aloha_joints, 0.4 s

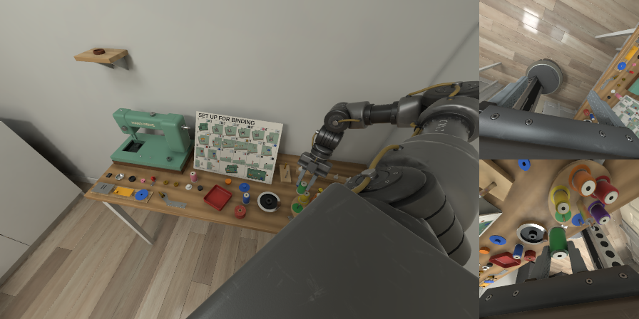R joints 39 92 -67 108 -61 19 2, 271 -508 152, -9 43 -90, -98 -21 0, 30. L joints 152 40 -123 130 -69 41 -134, 380 280 482, 0 0 -100, 78 -62 0, 110. Torso joints 805. Base. Camera 112 -50 741, 53 -43 -73, -63 -78 0
[2.645, 0.699, -2.145, 2.277, -1.202, 0.709, -2.335, 1.00, 0.675, 1.612, -1.175, 1.884, -1.063, 0.338, 0.037, 0.28, 0.805, 0.000, 0.000, 0.000]

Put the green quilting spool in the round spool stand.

[2.645, 0.699, -2.145, 2.278, -1.202, 0.709, -2.334, 1.00, 0.617, 1.526, -1.212, 1.883, -1.076, 0.241, -0.145, 0.19, 0.805, 0.000, 0.000, 0.000]
